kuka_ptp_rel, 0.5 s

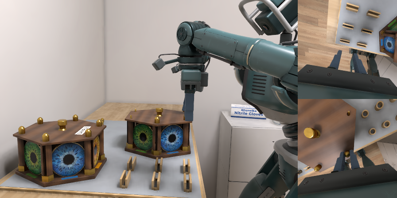R joints 126 25 -113 124 -77 72 111, 358 -76 154, 20 -6 -98, -32 -95 0, 17. L joints 106 66 -86 115 -76 104 -132, 386 288 207, 0 0 -100, -6 -100 0, 36. Torso joints 362. Base. Camera 467 1045 373, 3 -99 -17, -100 -4 1

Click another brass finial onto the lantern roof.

R: PTP_REL {A1 -0.38, A2 -0.51, A3 -0.40, A4 0.16, A5 -0.90, A6 -0.22, A7 0.21}
R: GRIP(0.0)
